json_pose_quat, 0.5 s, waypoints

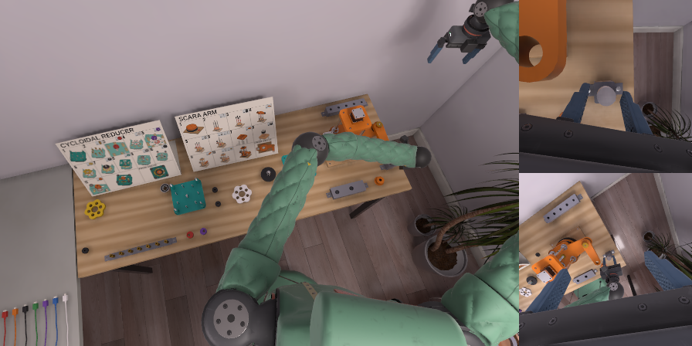R 943 -406 517, 0 0 -100, 5 -100 0, 110. L 753 -394 75, 34 3 -94, 8 -100 0, 46. Base. Camera 170 178 1329, 35 3 -94, 8 -100 0
{"right": {"position": [0.943, -0.406, 0.517], "rotation": [0.001, 1.000, 0.026, 0.001], "gripper": 0.110}, "left": {"position": [0.753, -0.394, 0.075], "rotation": [0.008, -0.984, -0.041, -0.174], "gripper": 0.046}, "base": [0.000, 0.000, 0.000]}

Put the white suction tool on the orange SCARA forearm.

{"right": {"position": [0.944, -0.406, 0.517]}, "left": {"position": [0.753, -0.393, 0.076], "rotation": [0.005, -0.984, -0.038, -0.173], "gripper": 0.009}}
